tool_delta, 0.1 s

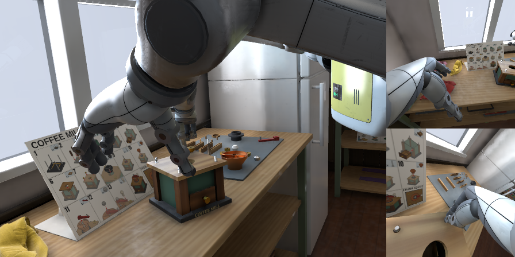R -53 316 1086, 0 100 0, 5 0 100, 0, tips 17 43 135, 18 56 136, 7 47 80, -11 43 71. L -74 131 425, 8 86 51, 94 10 -32, 104, tips 9 10 133, 25 -112 135, 6 -113 135, -11 -113 131. Base. Camera 473, -2 23 97, 100 8 0

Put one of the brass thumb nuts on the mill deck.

R501499501500500554500t500506498i501493498m500500497r500500497 L499499500 B500500500
